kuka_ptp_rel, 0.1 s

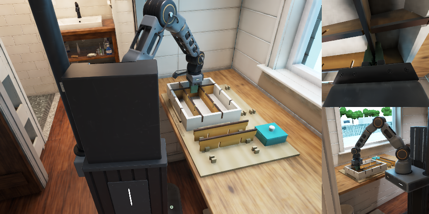R joints 47 31 111 0 38 33, 352 -313 61, 0 -1 -100, 98 18 0, 6. Torso joints 515. Base. Camera -661 -102 645, 83 -3 -56, -5 -100 -3

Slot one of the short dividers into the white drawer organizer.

PTP_REL {A1 0.02, A2 -0.05, A3 -0.05, A4 0.07, A5 0.13, A6 -0.11}
GRIP(25.6)
